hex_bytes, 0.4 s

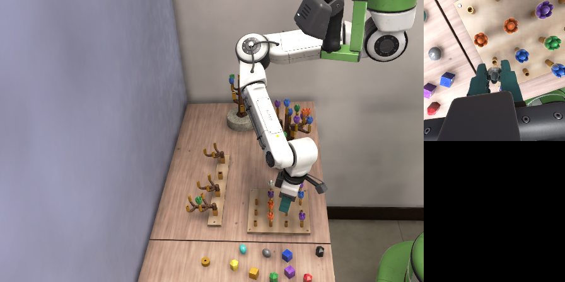R 127 1044 1029, -19 98 7, 34 0 94, 20. Base. Camera 1149, -6 60 80, 100 10 0

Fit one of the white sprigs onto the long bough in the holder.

B6D9A16B18567D86AFFFF800800800
